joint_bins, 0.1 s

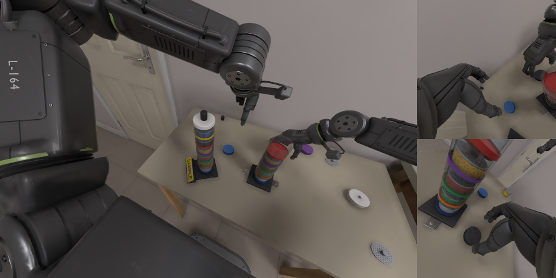R joints 101 39 -111 95 123 -45 -43, 513 -75 70, -1 0 -100, 11 99 0, 62, tips 12 2 105, 20 76 106, 5 77 105, -8 34 56, -18 33 51. L joints 139 32 -120 121 87 -65 87, 468 78 229, 0 -1 -100, -100 0 0, 67, tips 13 0 104, 20 -79 105, 5 -79 105, -8 -34 55, -18 -33 50. Torso joints 621. Base. Camera 124 35 488, 59 29 -75, 44 -90 0

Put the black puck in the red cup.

124 126 129 124 130 126 121 197 128 128 128 128 128 128 128 128 128 128 128 128 128 128 128 126 137 123 127 123 131 120 211 128 128 128 128 128 128 128 128 128 128 128 128 128 128 128 129 128 128 128
